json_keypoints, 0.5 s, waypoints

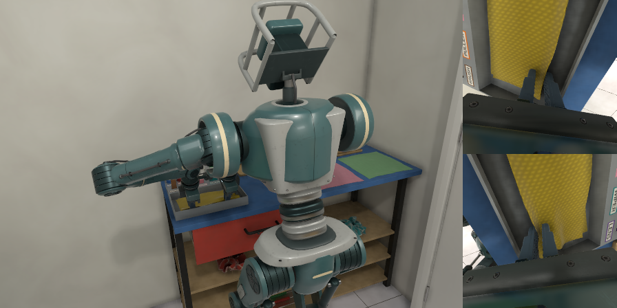R 356 109 28, 34 -1 -94, 94 -1 34, 10. L 355 258 28, 34 -1 -94, -94 1 -34, 16. Base. Camera -748 424 685, 88 -28 -37, -32 -94 -6
{"right": {"points": [316.2, 109.8, 140.6, 342.5, 109.1, 22.6, 370.3, 108.9, 32.5]}, "left": {"points": [314.4, 259.5, 140.7, 338.5, 258.5, 21.8, 372.3, 258.0, 34.1]}, "base": [0.0, 0.0, 0.000]}

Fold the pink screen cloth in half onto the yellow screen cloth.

{"right": {"points": [314.3, 109.0, 143.5, 337.5, 108.4, 24.4, 371.6, 108.1, 36.5]}, "left": {"points": [312.1, 259.7, 143.7, 336.3, 258.7, 24.8, 370.1, 258.2, 37.1]}, "base": [0.0, -0.1, 0.000]}
